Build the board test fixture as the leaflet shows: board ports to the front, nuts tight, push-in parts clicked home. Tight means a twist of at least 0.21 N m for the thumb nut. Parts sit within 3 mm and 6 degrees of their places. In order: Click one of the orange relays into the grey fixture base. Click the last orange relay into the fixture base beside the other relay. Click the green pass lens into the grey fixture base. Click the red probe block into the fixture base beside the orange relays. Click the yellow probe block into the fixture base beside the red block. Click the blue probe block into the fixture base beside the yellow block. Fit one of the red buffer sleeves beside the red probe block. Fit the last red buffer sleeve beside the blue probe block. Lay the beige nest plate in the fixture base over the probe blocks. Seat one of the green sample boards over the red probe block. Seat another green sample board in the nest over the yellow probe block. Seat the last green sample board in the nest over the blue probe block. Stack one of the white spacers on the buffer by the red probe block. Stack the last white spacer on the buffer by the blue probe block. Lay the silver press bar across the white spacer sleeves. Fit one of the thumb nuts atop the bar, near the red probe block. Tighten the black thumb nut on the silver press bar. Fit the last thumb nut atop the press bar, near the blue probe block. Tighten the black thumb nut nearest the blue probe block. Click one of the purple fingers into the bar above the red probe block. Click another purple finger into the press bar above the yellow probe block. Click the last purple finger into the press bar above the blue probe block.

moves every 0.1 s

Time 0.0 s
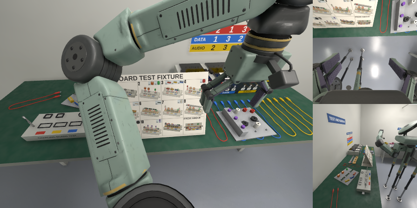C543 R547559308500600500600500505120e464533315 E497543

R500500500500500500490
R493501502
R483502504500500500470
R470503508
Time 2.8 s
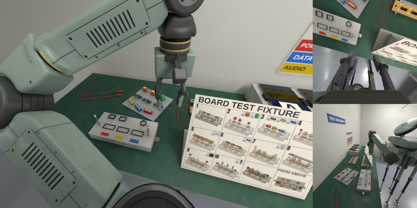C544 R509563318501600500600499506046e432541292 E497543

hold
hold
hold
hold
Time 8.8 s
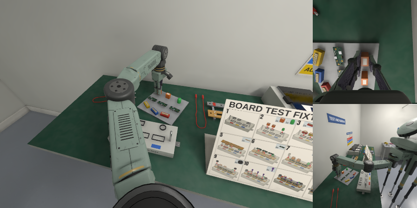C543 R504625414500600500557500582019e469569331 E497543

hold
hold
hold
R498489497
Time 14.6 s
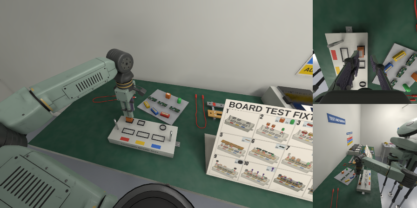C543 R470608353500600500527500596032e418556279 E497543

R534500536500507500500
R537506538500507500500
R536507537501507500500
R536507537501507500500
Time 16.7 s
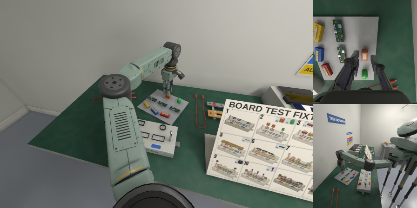C543 R518620404500600500558500582032e467565329 E497543

R500518500
R500510500
hold
hold
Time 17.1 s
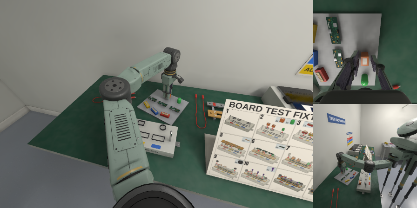C543 R518625404500600500558500582032e466567329 E497543

R500500500500500500468
hold
hold
hold
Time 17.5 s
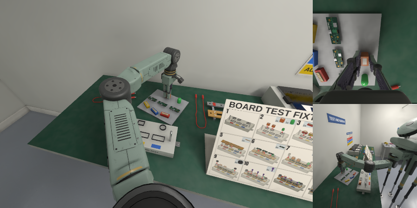C543 R518625404500600500558500582020e466567329 E497543

hold
hold
hold
hold
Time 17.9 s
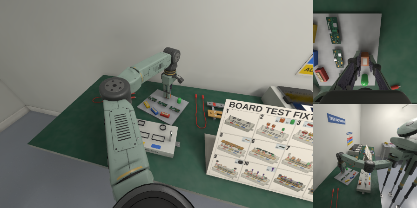C543 R518625404500600500558500582019e466567329 E497543

hold
hold
R499489498
R497479494500499500500
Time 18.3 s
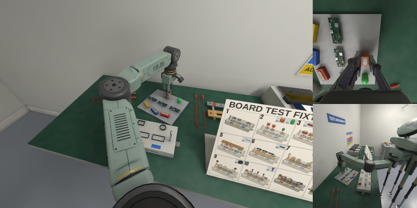C543 R518622403500600500558500582019e466566329 E497543

R489476484500497500500
R482480472499495500500
R475484463499493500500
R473487459499492500500
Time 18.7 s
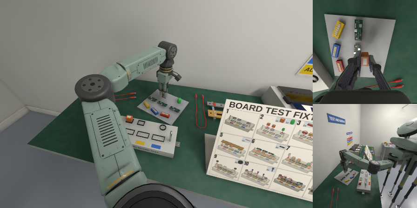C543 R510614391500600501551499586019e455561322 E497543

R472490457499492500500
R472490456499492500500
R472490457499492499500
R472490458498492499500
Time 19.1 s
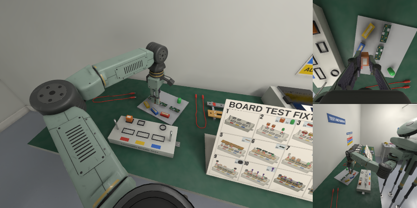C543 R498610373500600501540499592019e438557308 E497543

R472490457498492500500
R472490457499492500500
R472489456499492500500
R473492458499493500500
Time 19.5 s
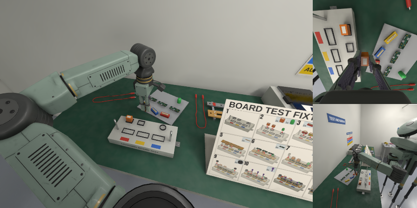C543 R486605354500600501530499596019e425554291 E497543

R477504465499494500500
R483516475499495500500
R491521486
R497519495499499500500
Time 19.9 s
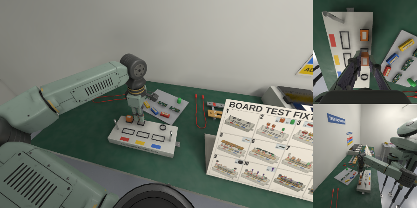C543 R480611345500600500524500597019e418556279 E497543

R499511499
R500504500
hold
R500500500
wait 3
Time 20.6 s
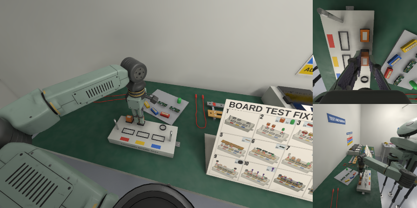C543 R480613345500600500524500597019e418557280 E497543

R500503500
R499506500
R499508500
R499507500
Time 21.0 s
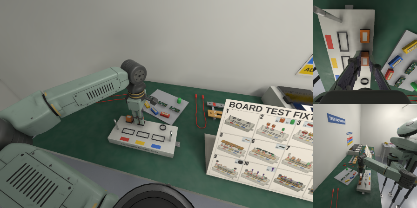C543 R480616345500600500524500597019e418558280 E497543

R500507500
R500507500
R500508500
R500511500
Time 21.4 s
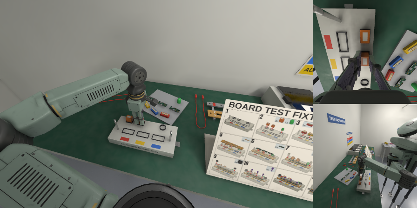C543 R480617345500600500524500597019e417559280 E497543

hold
R499509501
R500504501
R500498500
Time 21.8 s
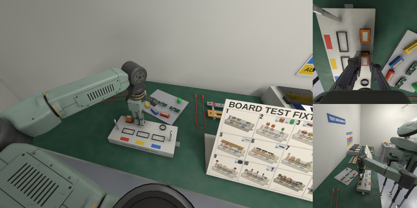C543 R480617345500600500524500597019e418559280 E497543

R500497500
hold
hold
R500497501500500500510
R500497501500500500508
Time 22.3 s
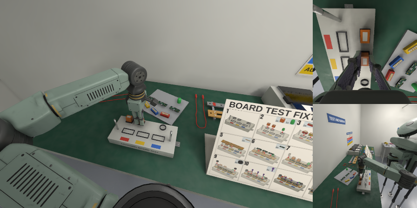C543 R480616345500600500524500597022e418559279 E497543

hold
hold
hold
hold
R500489500
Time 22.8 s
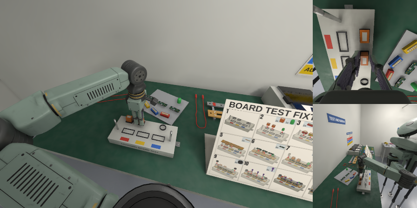C543 R480616345500600500524500597027e418558280 E497543

R502478502500500500505
R513477511
R526484522500500500508
R538494532
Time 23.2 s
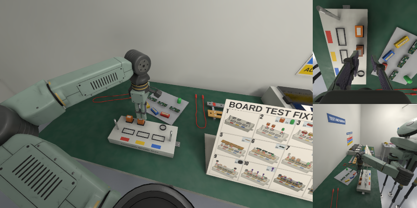C543 R486607350500600500524500597036e422554286 E497543

R541502535
R542506536
R543507537500501500500
R543508537
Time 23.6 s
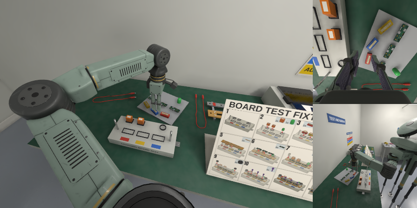C543 R503609365500600499525501597035e436553305 E497543

R542509536
R542509537
R543509537
R541508535
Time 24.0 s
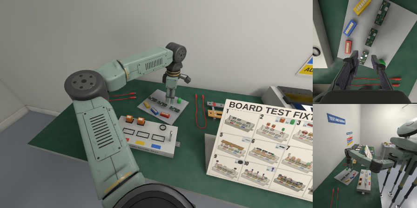C543 R521613381500600499525501597035e454556321 E497543

R537507532
R529507526502501500500
R519506517
R509503509
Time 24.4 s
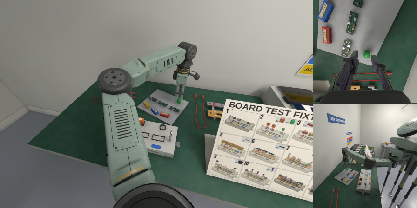C543 R533615391500600499526501597035e469559329 E497543

hold
hold
hold
hold
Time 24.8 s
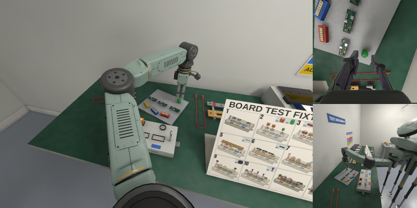C543 R534615392500600500526500597035e470559329 E497543

R500511500
R500522500
R500526499
R500521500
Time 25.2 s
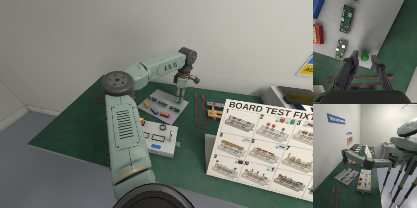C543 R534622392500600500526500597035e469562329 E497543

R500512500
R500505500
hold
R500500500500500500465
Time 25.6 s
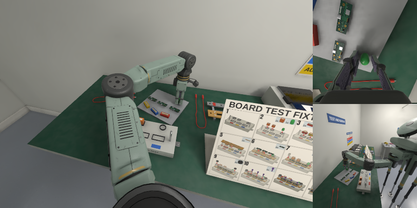C543 R534626392500600500526500597035e469564330 E497543

hold
hold
hold
hold
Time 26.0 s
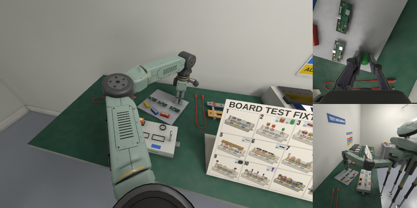C543 R534626392500600500526500597023e469564330 E497543

hold
hold
hold
hold
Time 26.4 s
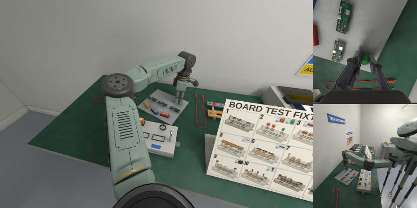C543 R534626392500600500526500597022e469564330 E497543

hold
R498489497
R496478492
R489475478
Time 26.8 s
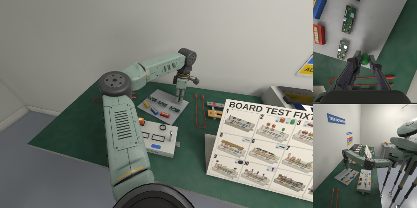C543 R533620390500600501526499597022e468562329 E497543

R481481463
R475487454
R474490451498499500500
R474492449
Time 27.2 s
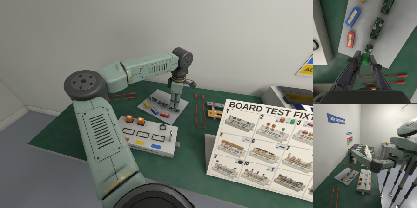C543 R523614370500600501525499597022e452556319 E497543

R474492450
R474492449
R474492450499499500500
R475494452
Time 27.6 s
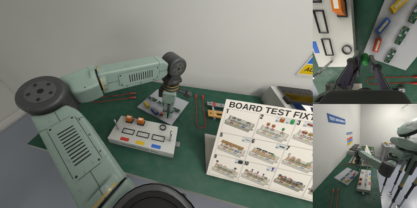C543 R512611349500600501524499597022e436552305 E497543

R477497456
R485506471
R493513485e492502490
R498511495
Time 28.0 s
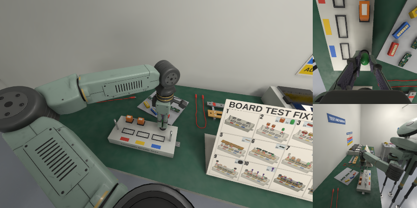C543 R507614338500600500524500597022e428552295 E497543

hold
hold
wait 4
R500504500
R500507500
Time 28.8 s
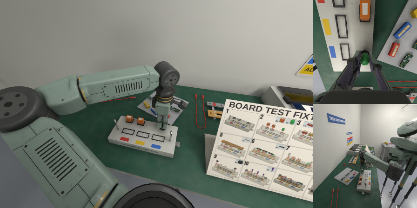C543 R507615338500600500524500597022e428552295 E497543

R500508500
R500507500
R500507500
R500507500
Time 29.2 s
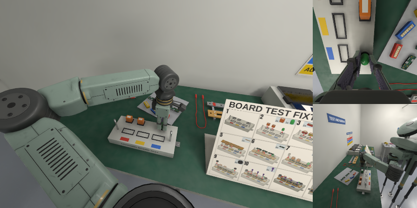C543 R507618339500600500524500597022e428553295 E497543

R500509500
R500511500
hold
hold
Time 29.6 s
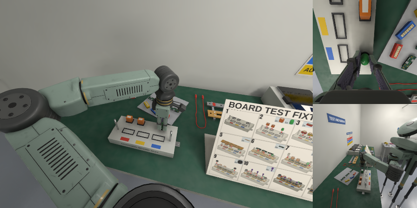C543 R507618339500600500524500597022e428554296 E497543

R500504500
R500499500
R500498500
hold
hold
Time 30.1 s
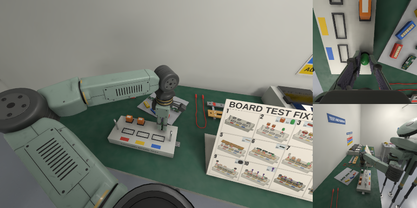C543 R507618338500600500524500597022e428553295 E497543

R500498500500500500510
R500498500500500500509
hold
hold
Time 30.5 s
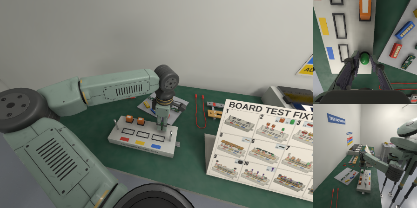C543 R507617338500600500524500597031e428553295 E497543

R500500500
hold
hold
R500490500
R501479502
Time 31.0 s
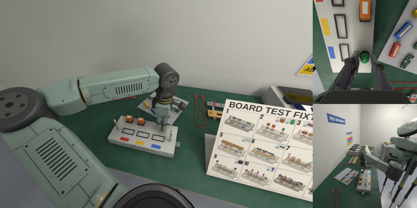C543 R507614338500600500524500597031e428553295 E497543

R502475511500502500500
R504478523500505500500
R506492536500508500500
R507507544500510500500
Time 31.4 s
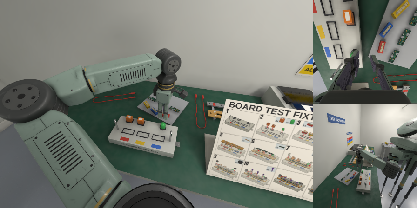C543 R509608350500600500532500595031e432551299 E497543

R507521542500510500500
R506527536500509500500
R504524525501507500500
R502517515501505500500
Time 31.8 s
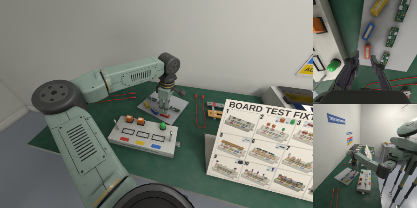C543 R511617363500600499543500590031e438557309 E497543

R501509507
R501503503
hold
hold
hold
